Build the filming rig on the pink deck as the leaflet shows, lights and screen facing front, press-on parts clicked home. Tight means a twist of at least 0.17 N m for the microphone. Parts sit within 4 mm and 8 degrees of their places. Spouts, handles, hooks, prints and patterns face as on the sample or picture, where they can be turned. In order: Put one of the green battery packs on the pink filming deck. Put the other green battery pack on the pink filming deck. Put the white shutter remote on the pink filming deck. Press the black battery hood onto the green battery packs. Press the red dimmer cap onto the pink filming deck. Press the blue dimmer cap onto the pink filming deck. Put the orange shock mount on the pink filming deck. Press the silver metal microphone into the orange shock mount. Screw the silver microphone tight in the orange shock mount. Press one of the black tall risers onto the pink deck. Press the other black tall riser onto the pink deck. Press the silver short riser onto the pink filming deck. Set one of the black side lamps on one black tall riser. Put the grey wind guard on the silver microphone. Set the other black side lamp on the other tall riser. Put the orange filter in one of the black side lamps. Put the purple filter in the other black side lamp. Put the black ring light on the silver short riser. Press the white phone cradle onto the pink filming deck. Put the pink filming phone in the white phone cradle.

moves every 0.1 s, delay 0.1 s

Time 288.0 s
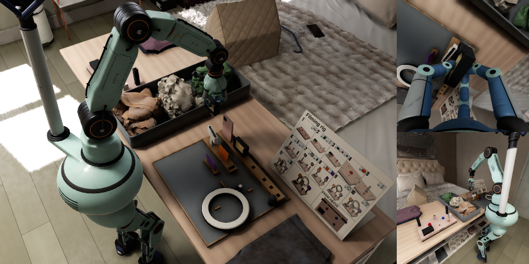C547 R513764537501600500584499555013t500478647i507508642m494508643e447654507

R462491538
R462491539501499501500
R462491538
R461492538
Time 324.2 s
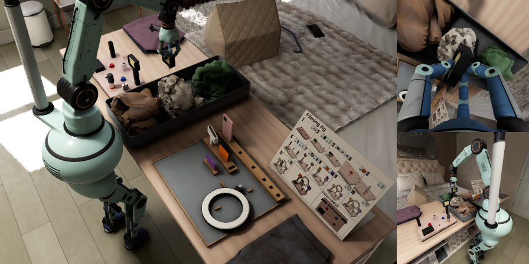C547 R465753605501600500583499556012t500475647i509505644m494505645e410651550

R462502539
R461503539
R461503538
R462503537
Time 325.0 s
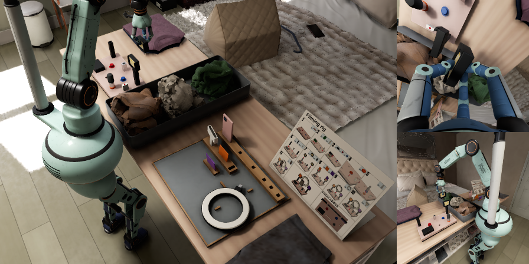C547 R431756639501600500583499556012t500475647i509505644m494505645e402655564

R460506537
R461505537
R461505537500499500500
R460506537
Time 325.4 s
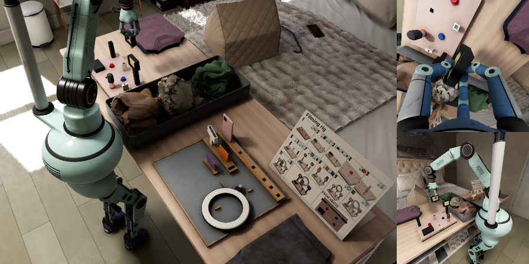C547 R414758655501600500583499556012t500475647i509505644m494505645e398661575

R460506536
R460505536501500501500
R461505536
R461506537
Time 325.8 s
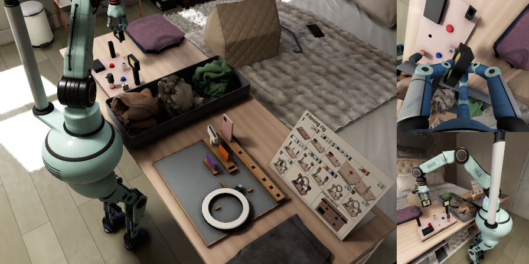C547 R396761671500600500582499557012t500475647i509505644m494505645e391670587

R462509536
R466512532
R477516521
R489519510
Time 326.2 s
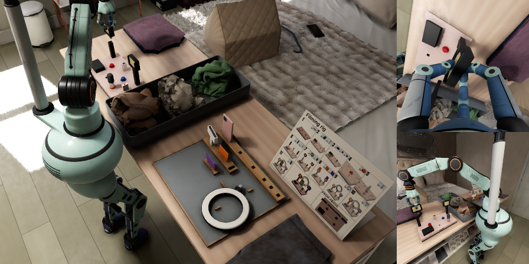C547 R381765685500600500582499557012t500475647i509505644m494505645e383684599

R497512503
R500504500
hold
hold
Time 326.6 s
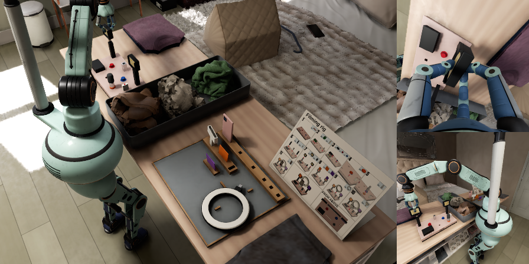C547 R379770687500600501582499557012t500475647i509505644m494505645e382688602

hold
R501501500500500501500
R501503500501501502500
R502505500501502502500
R502505499501502501500
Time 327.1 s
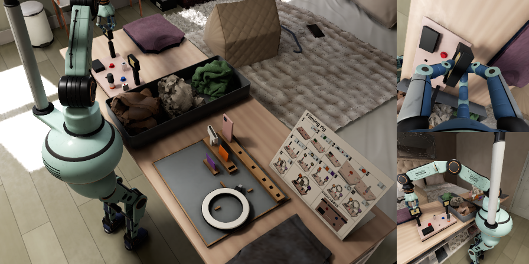C547 R380770687499600502583500556012t500475647i509505644m494505645e383688601

R501505500
R500505500
R500506500
R500506500
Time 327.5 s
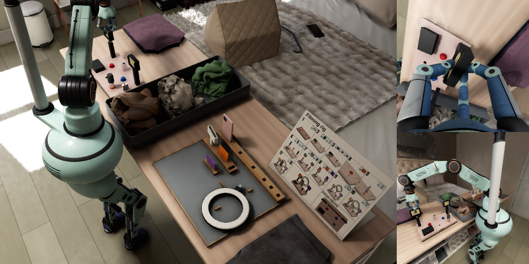C547 R380773687498600503584500555012t500475647i509505644m494505645e383688601

R500506500
R500506499
R500505499
R500505500
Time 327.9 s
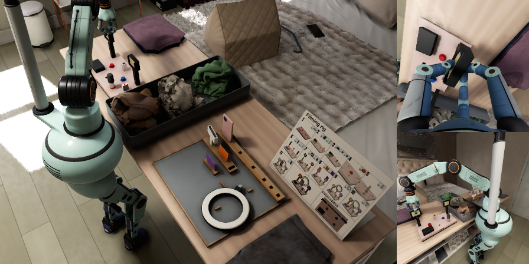C547 R380776687498600502584500555012t500475647i509505644m494505645e383689602

R500506500
R500500500
hold
hold
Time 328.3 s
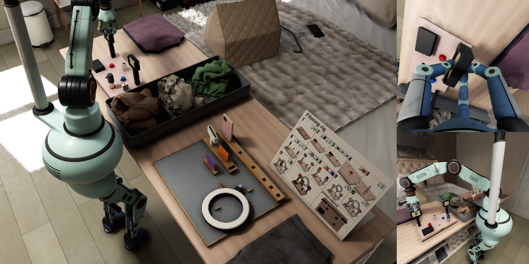C547 R380776686498600503584501555012t500475647i509505644m494505644e383689602

hold
R500500500
hold
Rt500519492i498491497m503488496
Rt500508497i499496499m502495498
Rt500499500i501500500m499500500
Rt500497500i503501500m498501500
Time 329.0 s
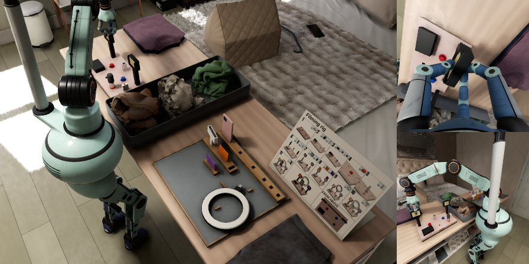C547 R380776687498600503584500555013t500475647i509506644m494506645e383689602

Rt500496500i505502500m495502500
Rt500489499i517509502m479510501
Rt500489499i517509502m477511501
Rt500495499i513508502m483508501
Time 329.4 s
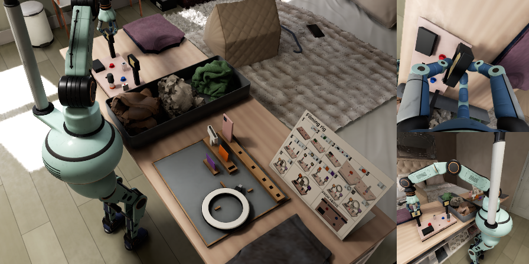C547 R380776687498600503584500555033t500466647i518510645m484511645e383689602

Rt500504500m493503501
R500491500
R501480500i501501501
R507471493
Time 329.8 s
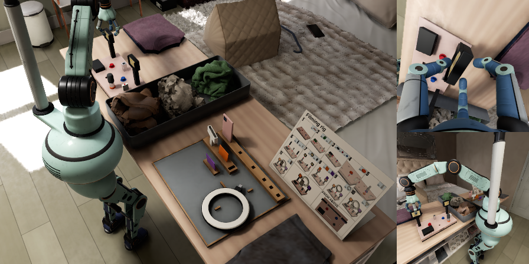C547 R380773687498600503584500555048t500467647i527516646m472516646e383688602

R516467485500500501500
R528475474
R537490466
R541499462499500500500
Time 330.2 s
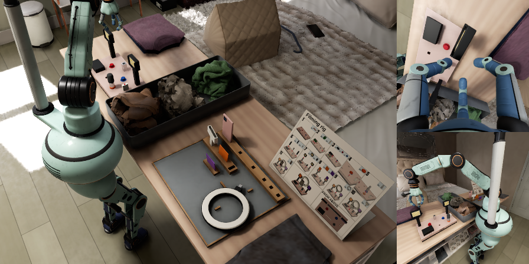C547 R389762678497600503584501555048t500468647i527516647m473516646e387678595

R541501461
R541501461499500500500
R541500461
R542500462
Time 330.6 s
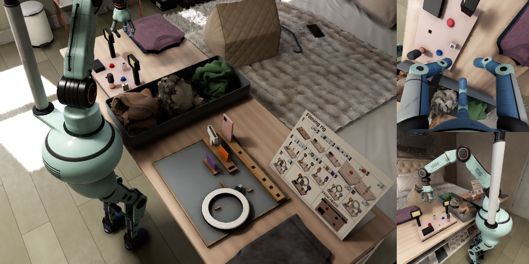C547 R407763661497600502584502555048t500468647i527516647m473516646e395667583

R541501462499501500500
R540501462
R541501462499500500500
R541501461
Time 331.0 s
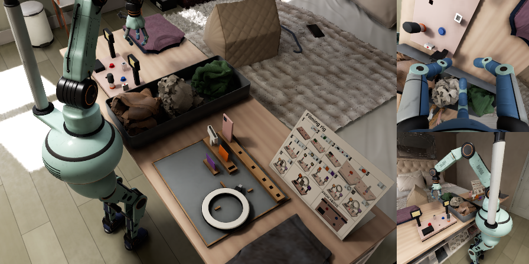C547 R425763644496600502584502554048t500468647i527516647m473516646e401660572

R540501461
R540501461
R540502460498500500500
R538503460
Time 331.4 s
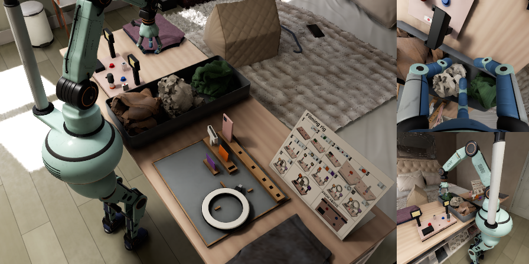C547 R442764627496600502584503554048t500468647i527516647m473516646e407656564

R538504459
R537504458
R536505457499501500500
R536505457
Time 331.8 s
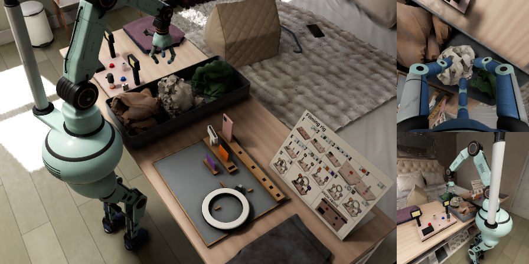C547 R459765609495600500584504554048t500468647i527516647m473516646e412655557

R534506457
R534507456
R533507455
R533508455
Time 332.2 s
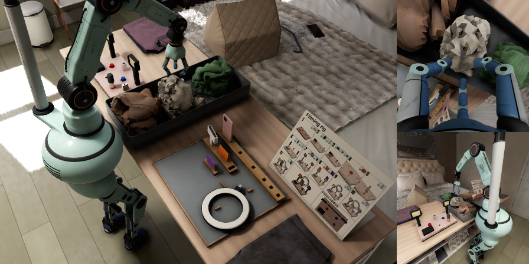C547 R474768590495600500584504554048t500468647i527516647m473516646e418655551

R532508455
R530509454
R530510453
R529510454498500500500
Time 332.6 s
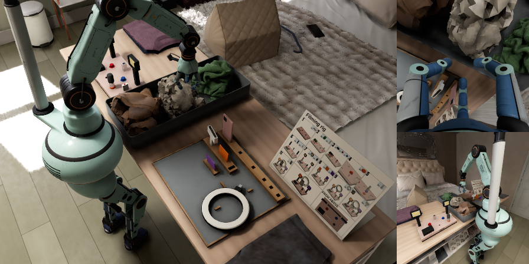C547 R487772569495600500584505554048t500468647i527516647m473516646e425656545

R529510453
R529510453
R528511452499501499500
R528511453
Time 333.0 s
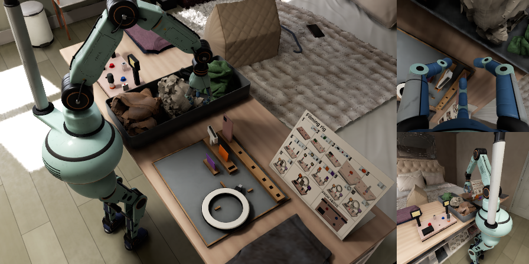C547 R500776549494600499584506554048t500468647i527516647m473516646e434660539

R529510453
R529510453
R528510453499500500500
R528511453
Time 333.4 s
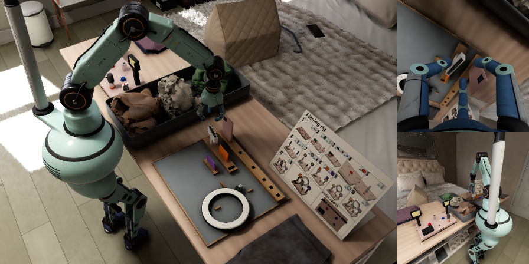C547 R512781528494600498585506553048t500468647i527516647m473516646e444666530

R528512453
R525519457
R520527464
R512530477
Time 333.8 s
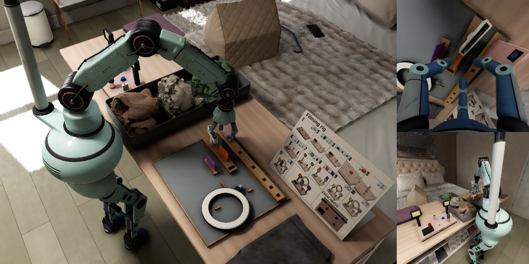C547 R523788508494600498585506553048t500468647i527516647m473516646e454676521

R505527489499500499500
R501516497
R499506500
hold
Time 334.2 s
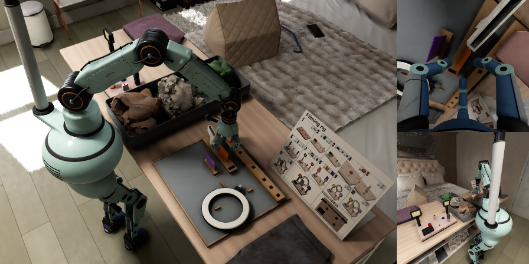C547 R525797504494600497585506553048t500468647i527516647m473516646e460684517

hold
hold
R501503501t500509500i492495500m508495500
R501505501t500512500i490494500m510494500
R501506501499500501500t500511500i490494500m510494500
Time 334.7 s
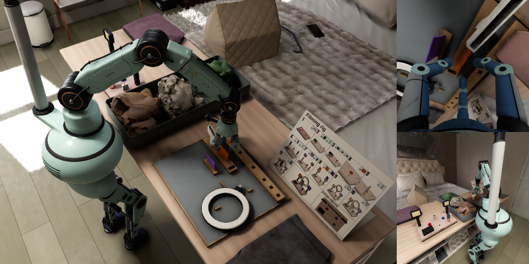C547 R526798504495600497585506553040t500472647i524514647m476514647e460684517

R501506500t500503499i495497498m505497498
R501506500t500502500i497498500m503498500
R500506500t500503499i496498499m503498499
R499506500t500502501i499499501m501500501
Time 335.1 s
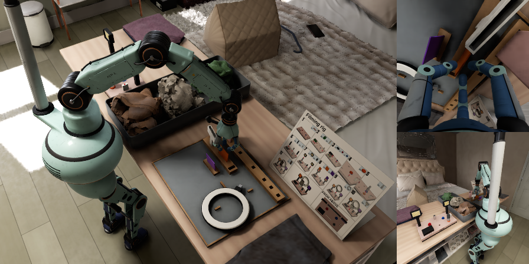C547 R526800504494600496585507553024t500479646i517510646m483510646e461686518

R499506500t500503499i497498499m503498499
R500506500t500500501i501500501m499500501
R500506500
R500506500
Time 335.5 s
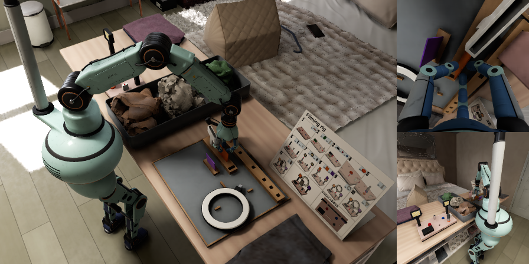C547 R526803504494600496585507553020t500482646i515509646m485509646e462687518

R500506500
hold
hold
R499500500
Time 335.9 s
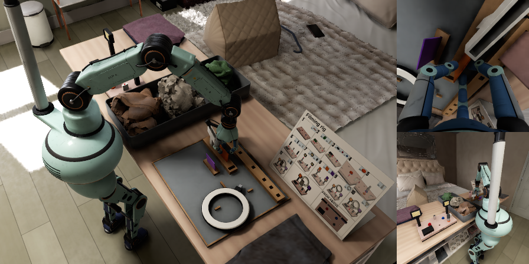C547 R526805504494600496585507553021t500481647i516509647m484509647e463689517

hold
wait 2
Rt500506500i495497500m505498500
hold
Rt500506500i495497500m505497500
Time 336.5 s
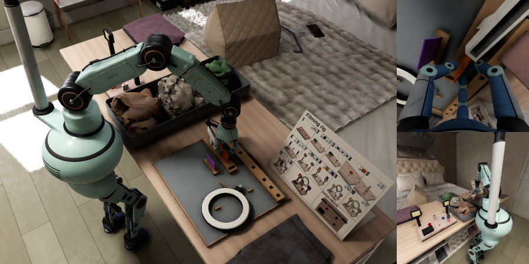C547 R526805504494600496585507553020t500482647i516509647m484509647e463688517

Rt500506499i494497499m505497499
Rt500506500i494497500m505497500
Rt500504500m505497500
Rt500500499i495496499m500500499
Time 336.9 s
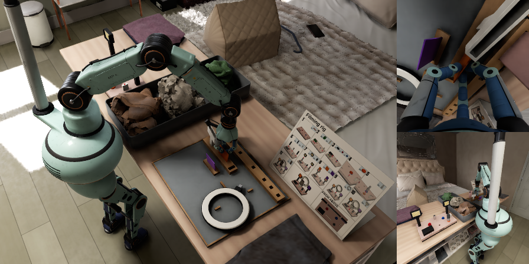C547 R526805504494600496585507553006t500489647i509506647m490506647e463688517

Rt500504498i496496497m503497498
Rt500508496i493494495m507495495
Rt500512494i489493492m511493493
R500494500
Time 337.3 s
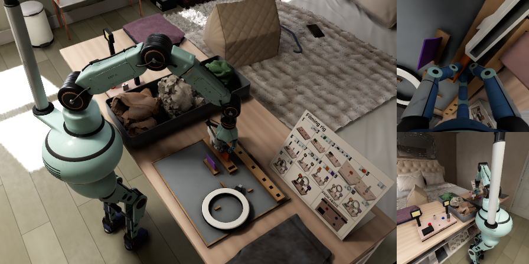C547 R526805504494600496585507553003t500490647i507505647m492505646e463688517

R500484500t500510495
R501470500i491492493m509494495
R501457500
R500449501
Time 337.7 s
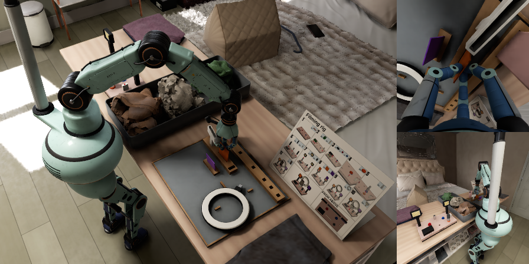C547 R526798504494600496585507553001t500491647i506505646m493505646e460685518

R498446503
R494448509
R490451518
R484458528
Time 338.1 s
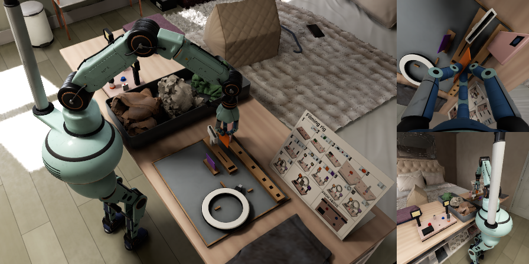C547 R525776506494600496585507553001t500491647i506505646m493505646e452673519

R478468536
R475479542
R473488546501499500500
R472494547
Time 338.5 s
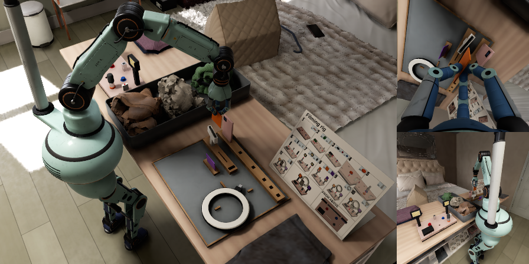C547 R516761521495600496585507553001t500491647i506505646m493505646e440663526

R471496548
R471497548
R471497547
R471497547501500500500
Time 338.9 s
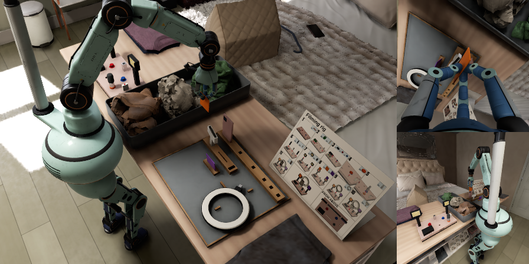C547 R504759541495600496584506554001t500491647i506505646m493505646e430657534

R471496547
R472496547501499500500
R472497547
R471497547
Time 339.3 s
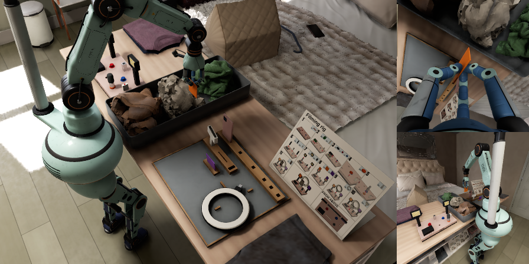C547 R491758562496600497584505554001t500491647i506505646m493505646e422653540

R470497546501500500500
R469497545
R468497544
R467497544501499500500
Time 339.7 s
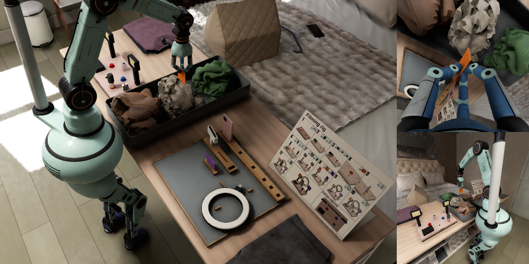C547 R478756582497600497584504554001t500491647i506505646m493505646e415652545

R466496544
R466496543
R465497542i490493494m509493494
R465497541501500500500
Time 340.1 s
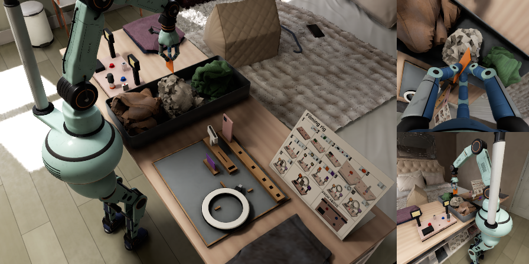C547 R463755602497600498583504555001t500491647i506505646m493505646e410651550

R464497541
R463497540
R462497540501499500500
R461497539
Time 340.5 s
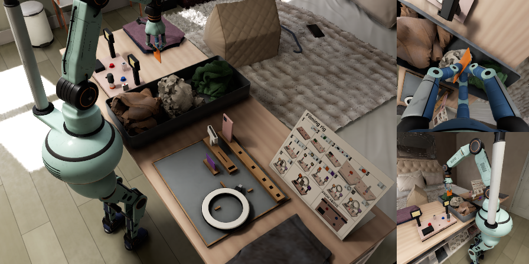C547 R447753620498600498583503555001t500491647i506505646m493505646e406652556

R460497538
R460497537501500500500
R459497537
R459498536501500500500
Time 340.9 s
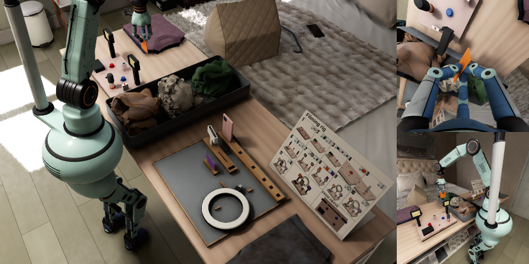C547 R430752636498600499583502556001t500491647i506505646m493505646e401655564

R459497537502499500500
R458497537
R458497536
R459497536501500500500
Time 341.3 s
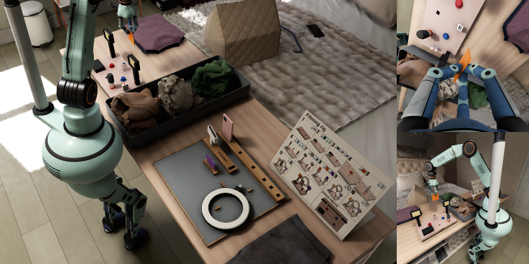C547 R412751653499600500582501557001t500491647i506505646m493505646e396659573

R459497536
R459498536
R459498536501499500500
R459499536
